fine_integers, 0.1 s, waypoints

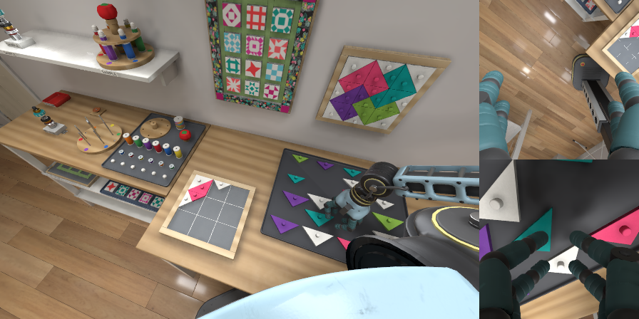R 227 -409 70, -2 11 -99, -98 -22 -1, 21, tips 19 -19 131, 19 19 131, -19 19 131, -19 -19 131. L 472 390 553, 0 0 -100, 0 -100 0, 112, tips 19 66 131, 19 -66 131, -19 -66 131, -19 66 131. Base. Head -21 52. Camera 123 -28 685, 57 -22 -79, -36 -93 0
22723,-40920,7035,-23905,19207,1224,2115,1851,-1869,13114,1857,1867,13136,-1857,1866,13073,-1857,-1865,13077,47183,39026,55278,31414,-7,-43,11170,1857,6608,13105,1857,-6609,13104,-1857,-6609,13103,-1857,6612,13102,0,0,0,-3684,9082

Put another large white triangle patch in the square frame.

16985,-48031,6978,-20748,22545,1025,2120,1851,-1863,13117,1857,1887,13144,-1857,1795,13064,-1857,-1809,13067,47172,39041,55289,31418,-8,-20,11170,1857,6609,13105,1857,-6609,13104,-1857,-6609,13103,-1857,6612,13102,-23,-8,-2,-3602,9038
